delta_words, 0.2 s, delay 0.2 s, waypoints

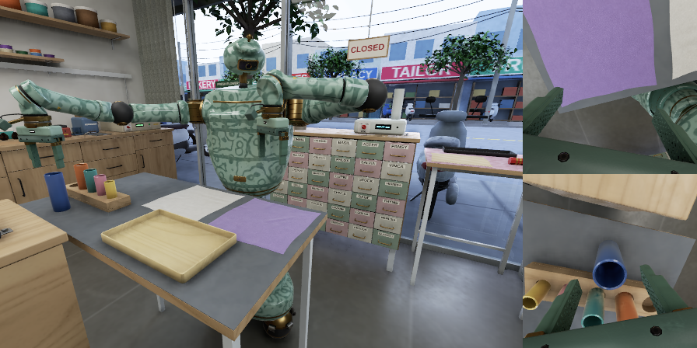R -687 183 761, -2 100 1, -99 -2 10, 73. L 30 162 745, -1 100 0, -50 -1 86, 110. Base. Camera 346, 0 28 96, 100 1 0

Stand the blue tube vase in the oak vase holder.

R down 6 away 1 tipnear 1 L right 1 down 1 B500500500
